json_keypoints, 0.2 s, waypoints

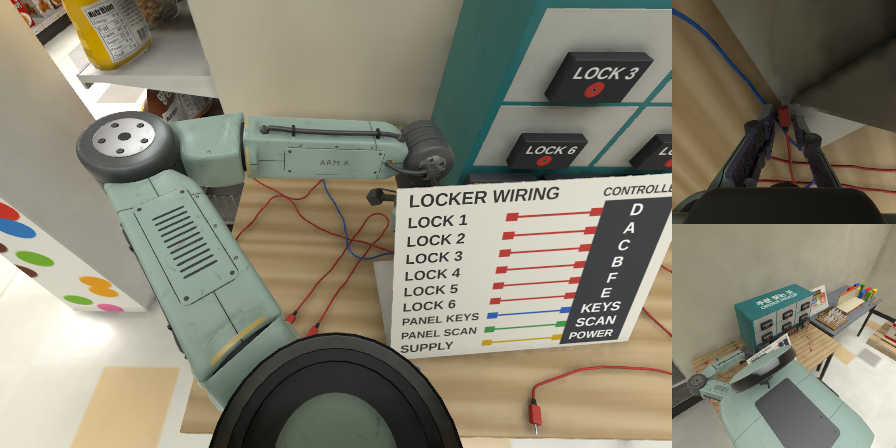R 564 -145 26, -4 -8 -100, -88 48 0, 24. Base. Head 0 53. Camera 230 0 562, 60 0 -80, 0 -100 0
{"arm": {"points": [569.0, -134.8, 145.9, 583.6, -155.1, 26.5, 544.7, -133.9, 26.4]}, "base": [0.0, 0.0, 0.000], "head": [-0.001, 0.929]}

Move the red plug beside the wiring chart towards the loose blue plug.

{"arm": {"points": [568.9, -134.6, 146.1, 573.0, -149.2, 26.6, 555.2, -139.5, 26.6]}}
